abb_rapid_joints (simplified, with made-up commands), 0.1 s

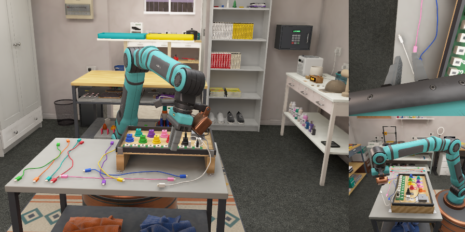R joints -48 24 71 -14 86 -83, 650 585 143, 16 -18 -97, -73 -68 0, 22. Camera 1609 1023 568, -87 -40 -29, -42 91 2
MoveAbsJ [-48.5,23.6,71.3,-13.9,86.3,-83.2], v10, fine, tool0;
g_MoveTo 21.6;

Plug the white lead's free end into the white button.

MoveAbsJ [-52.0,25.1,76.5,-31.7,81.8,-80.4], v800, fine, tool0;
